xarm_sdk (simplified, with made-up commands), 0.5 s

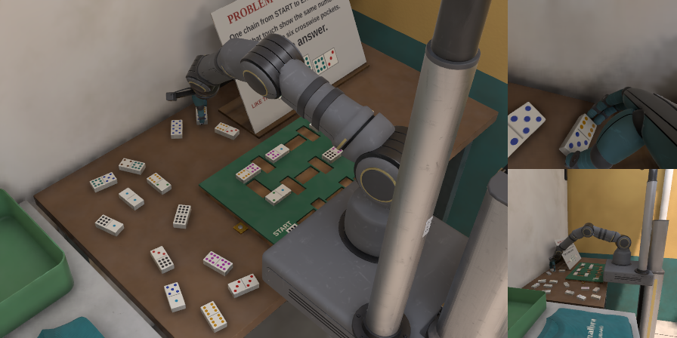R 652 -89 21, 0 0 -100, 78 -63 0, 52, tips 13 7 105, 18 71 105, 3 71 105. Base. Camera -298 670 1017, 51 -50 -70, -70 -71 0
arm.set_servo_cartesian([652.2, -88.7, 21.2, -179.9, 0.0, 51.0])
arm.set_gripper_position(546)
arm.move_thumb(12.9, 6.6, 104.7)
arm.move_index(18.1, 70.9, 105.4)
arm.move_middle(3.4, 71.0, 105.3)
base.move(0.0, 0.0, 0.0)

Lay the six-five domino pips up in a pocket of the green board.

arm.set_servo_cartesian([652.4, -88.4, 14.6, -180.0, -0.1, 51.0])
arm.set_gripper_position(361)
arm.move_thumb(13.7, 26.9, 102.5)
arm.move_index(17.0, 56.9, 104.2)
arm.move_middle(3.4, 62.5, 104.0)
base.move(0.2, 0.0, 0.0)
